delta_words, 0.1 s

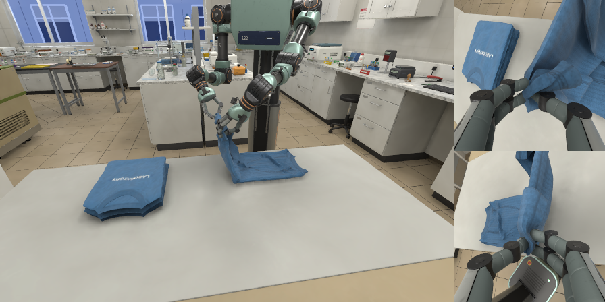R -52 370 1033, 45 76 -47, -89 38 -24, 0, tips 0 -8 143, 12 9 145, -12 7 145. L -19 368 816, -57 81 17, 78 46 43, 0, tips 0 8 143, 12 -8 145, -12 -10 145. Base. Camera 1412, -1 48 88, 100 1 0

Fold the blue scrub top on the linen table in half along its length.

R right 2 tipaway 0t500517490i500486494m500487495 L right 2 up 1 tipaway 0 close 1t500483491i500513493m500514493 B513480500
